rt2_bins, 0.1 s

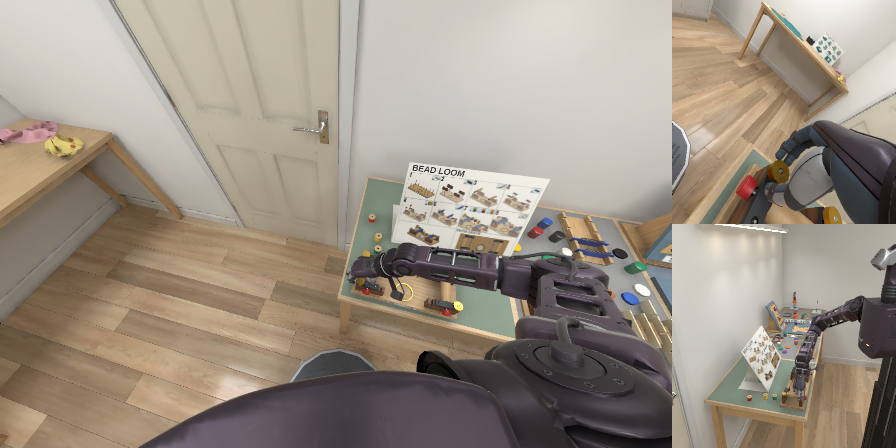R 359 -121 86, 0 -1 -100, 39 92 -1, 29, tips 13 19 104, 20 60 105, 5 60 105, -9 35 49, -18 33 45. Base. Head -8 55. Camera 122 -13 747, 57 -8 -82, -14 -99 0

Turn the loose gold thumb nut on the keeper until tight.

0 128 128 128 128 128 160 161 128 128 128 128 128 128 128 128 128 128 128 128 128 128 128 128 128 128 128 128
